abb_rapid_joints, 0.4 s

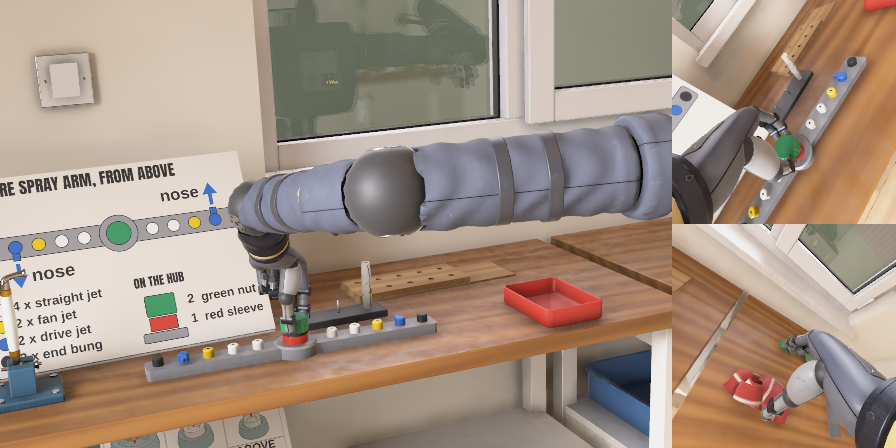R joints 86 40 -61 108 -119 99 -122, 558 -156 1052, 0 0 -100, 100 0 0, 96, tips 15 -12 123, 21 106 124, 4 106 125, -13 107 122, -28 104 102. L joints 71 87 -84 69 123 -50 -51, 479 619 850, 0 0 -100, -94 33 0, 32, tips 15 -23 124, 24 -71 125, 5 -70 125, -11 -43 56, -22 -42 51. Torso joints 620. Base. Camera -806 761 1314, 96 -16 -24, -18 -98 -6
T_ROB_R: MoveAbsJ [85.9,39.8,-61.4,108.2,-119.1,98.6,-121.8], vmax, fine, tool0;
T_ROB_R: g_MoveTo 96.0;
T_ROB_R: Set_thumb [15.0,-12.0,123.1];
T_ROB_R: Set_index [21.1,105.6,124.2];
T_ROB_R: Set_middle [4.0,106.3,125.3];
T_ROB_R: Set_ring [-12.5,106.7,121.6];
T_ROB_R: Set_little [-28.1,104.4,102.2];
T_ROB_L: MoveAbsJ [70.7,87.2,-83.9,69.1,122.7,-50.2,-51.3], vmax, fine, tool0;
T_ROB_L: g_MoveTo 31.8;
T_ROB_L: Set_thumb [15.1,-23.4,123.8];
T_ROB_L: Set_index [24.0,-70.6,124.8];
T_ROB_L: Set_middle [5.5,-69.8,124.6];
T_ROB_L: Set_ring [-10.5,-43.2,55.8];
T_ROB_L: Set_little [-22.1,-42.2,51.0];
Set_torso [619.9];
Set_base [0.0,0.0,0.0];

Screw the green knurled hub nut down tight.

T_ROB_R: MoveAbsJ [86.9,39.9,-62.2,108.1,-118.5,98.4,-121.4], vmax, fine, tool0;
T_ROB_L: MoveAbsJ [78.5,77.8,-91.5,49.9,134.4,-71.8,-85.2], vmax, fine, tool0;
T_ROB_L: g_MoveTo 18.4;
T_ROB_L: Set_thumb [14.9,-25.3,123.3];
T_ROB_L: Set_index [24.0,-69.6,124.2];
T_ROB_L: Set_middle [5.5,-68.9,124.1];
T_ROB_L: Set_ring [-10.2,-42.7,55.9];
T_ROB_L: Set_little [-21.3,-41.3,50.9];
Set_torso [617.9];
Set_base [0.1,0.0,0.0];
